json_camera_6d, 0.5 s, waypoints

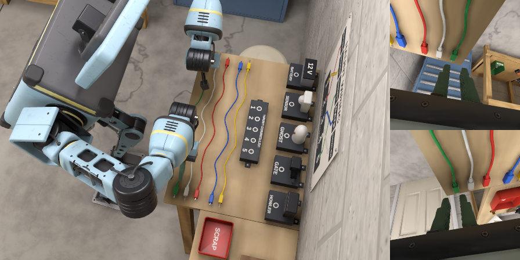R -58 140 1436, -11 88 47, 98 18 -10, 19. L 38 -249 1612, 12 -18 98, -99 -13 10, 19. Base. Camera 1412, -2 -43 -90
{"right": {"position": [-0.058, 0.140, 1.436], "rotation": [0.174, -0.444, 0.879, 0.979, 0.179, -0.103], "gripper": 0.019}, "left": {"position": [0.038, -0.249, 1.612], "rotation": [-0.108, 0.975, 0.195, -0.986, -0.129, 0.101], "gripper": 0.019}, "base": [0.000, 0.000, 0.000]}

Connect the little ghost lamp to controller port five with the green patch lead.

{"right": {"position": [-0.060, 0.178, 1.458], "rotation": [0.157, -0.233, 0.960, 0.973, 0.202, -0.110], "gripper": 0.019}, "left": {"position": [0.049, -0.251, 1.663], "rotation": [-0.128, 0.898, 0.421, -0.978, -0.184, 0.096], "gripper": 0.019}, "base": [0.000, 0.000, 0.000]}
